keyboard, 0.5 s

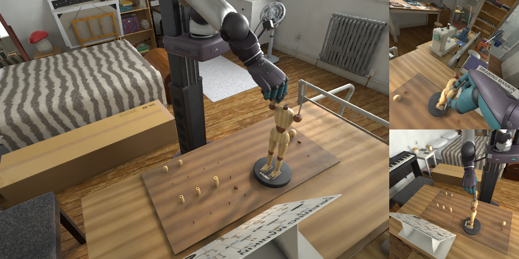R 211 387 586, 19 97 17, 61 2 -79, 7, tips 15 31 124, 15 61 126, 7 45 63, -11 43 56, -22 42 51. Base. Camera 721, -5 64 76, 100 8 0

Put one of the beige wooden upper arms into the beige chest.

> a1 s1 z6 thumb -1 -16 3 index -3 17 4
